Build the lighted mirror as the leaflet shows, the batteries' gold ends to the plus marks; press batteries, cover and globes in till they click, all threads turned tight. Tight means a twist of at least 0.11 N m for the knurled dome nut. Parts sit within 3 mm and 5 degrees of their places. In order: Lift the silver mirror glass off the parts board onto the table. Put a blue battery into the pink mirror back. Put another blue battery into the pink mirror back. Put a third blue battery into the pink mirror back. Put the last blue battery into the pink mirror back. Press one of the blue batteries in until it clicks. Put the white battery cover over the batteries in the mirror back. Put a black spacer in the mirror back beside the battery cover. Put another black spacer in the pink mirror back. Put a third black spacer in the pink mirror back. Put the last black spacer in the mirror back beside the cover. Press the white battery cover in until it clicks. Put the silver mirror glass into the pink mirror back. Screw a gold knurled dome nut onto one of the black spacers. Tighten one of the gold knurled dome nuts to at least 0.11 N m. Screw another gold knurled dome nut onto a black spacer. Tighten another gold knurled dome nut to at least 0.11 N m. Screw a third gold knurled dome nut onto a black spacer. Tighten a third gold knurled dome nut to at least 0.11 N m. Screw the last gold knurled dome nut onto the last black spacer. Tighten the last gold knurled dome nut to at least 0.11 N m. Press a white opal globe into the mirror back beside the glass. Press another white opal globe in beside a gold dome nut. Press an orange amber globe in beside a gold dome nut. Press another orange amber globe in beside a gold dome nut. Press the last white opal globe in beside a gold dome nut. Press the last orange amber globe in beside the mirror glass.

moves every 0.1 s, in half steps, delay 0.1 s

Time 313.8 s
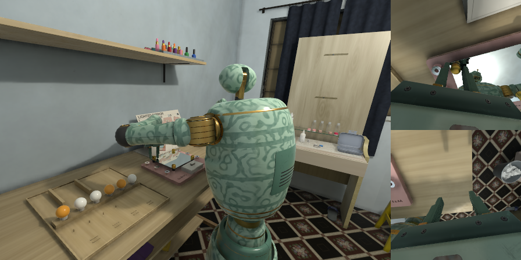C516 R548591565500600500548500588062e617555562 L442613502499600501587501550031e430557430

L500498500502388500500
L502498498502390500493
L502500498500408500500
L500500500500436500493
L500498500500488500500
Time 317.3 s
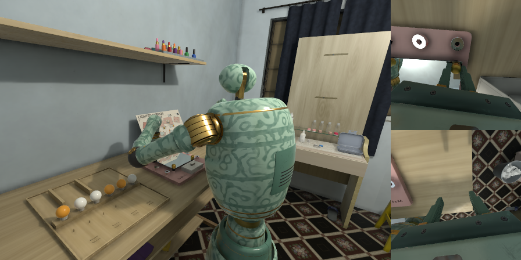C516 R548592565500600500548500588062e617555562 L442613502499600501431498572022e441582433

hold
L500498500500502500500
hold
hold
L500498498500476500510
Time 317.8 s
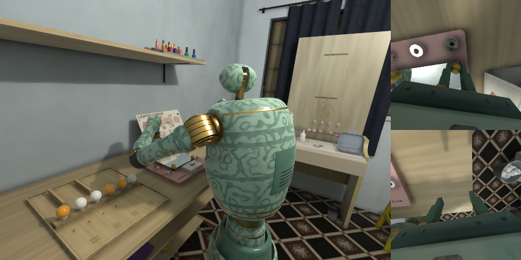C516 R548591565500600500548500588062e617555562 L442613502499600501449498586022e442583433

L500498498500448500508
L502500500502420500500e490488494
L502500500502400500500
L502500500502390500500
L500498500502388500500
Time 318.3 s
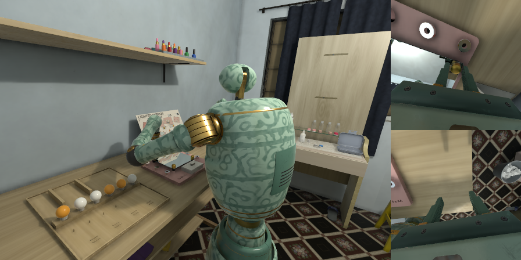C516 R548591565500600500548500588062e617555561 L442613502498600501408498538030e440580432

L500498500502388498500e487480495
L500498498502388498500
L502500498502386500500
L500498500502386500500
L502498500502386498500
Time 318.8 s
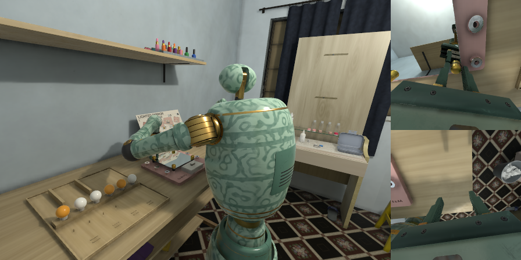C516 R548591565500600500548500588062e617555562 L442613502498600501420499440030e436574430

L502498500500384498500e494480499
L500498498500388500500
L500498500502388500500
L500498500502386500500
L502498500502386498500
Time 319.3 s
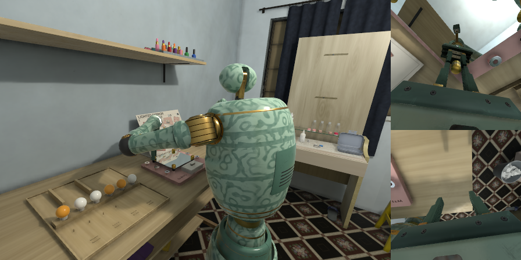C516 R548591565500600500548500588062e617555561 L442613502498600501512502401030e433568430

L502500498502386498500
L500498498502388500500
L500498500500388500500
L502498500500388498500e497486503
L502500500502386498500
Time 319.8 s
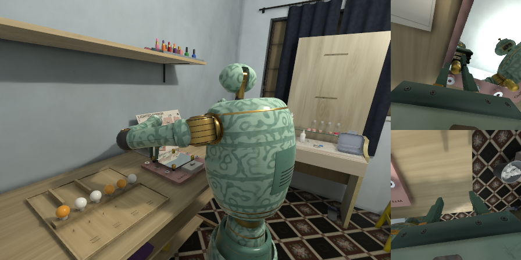C516 R548591565500600500548500588062e617555561 L442613502498600501592502460030e431562429

L500500498502386498500
L500498500502386500500
L502498500502386500500
L502498500502388498500
L500498498502386498500
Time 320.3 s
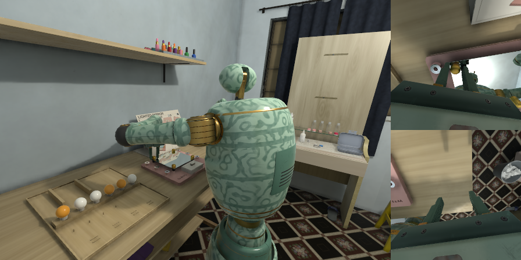C516 R548591565500600500548500588062e617555562 L442613502498600501587501550030e430557430

L500500498500386498500
L502498500500390500493
L502498500502412500500
L502498500502440500493
L500498500500488500500
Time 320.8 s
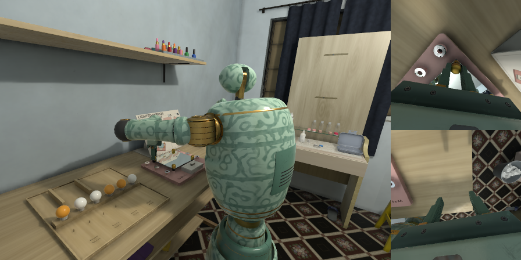C516 R548591565500600500548500588062e617555562 L442613502498600501502499600022e430551430

L500498500500536500493
L500498500500576500500
L500498500500602500500
L500498500498612500500
L500498500498614502500
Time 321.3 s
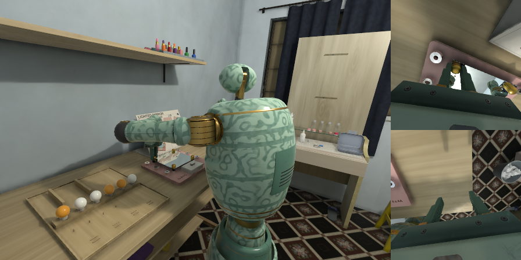C516 R548591565500600500548500588062e617555562 L442613502499600501552500585022e430553430

L500498500500614502500e504528499
L500498500500614502500
L500498500498614502500
L500498502498612502500
L500498502498614502500
